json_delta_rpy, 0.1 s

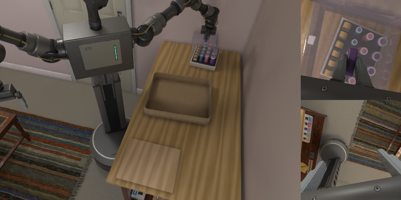R 430 -427 471, 0 0 -100, 0 -100 0, 110. L -178 845 207, -30 16 -94, 47 88 0, 18. Base. Camera 1152 -30 1194, -63 19 -75, 29 96 1

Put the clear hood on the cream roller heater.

{"left": {"position": {"x": 2.8, "y": 6.3, "z": -0.8}, "rotation": {"roll": 0.2, "pitch": -0.1, "yaw": -2.4}, "grip": 0.08}}
